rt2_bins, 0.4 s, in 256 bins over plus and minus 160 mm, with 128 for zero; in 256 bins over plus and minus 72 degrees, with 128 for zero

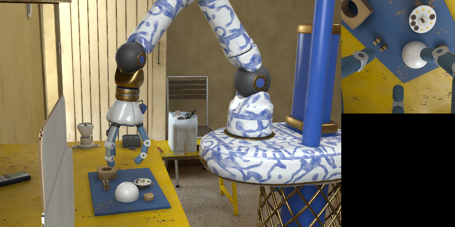R 493 145 100, 11 1 -99, -34 94 -3, 69, tips 0 -43 147, 37 21 147, -37 21 147. Base. Camera 640 1083 433, -28 -93 -23, -96 28 1

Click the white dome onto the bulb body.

0 124 155 118 127 138 130 129 128 128 128 128 128 128 128 128 128 128 128 128
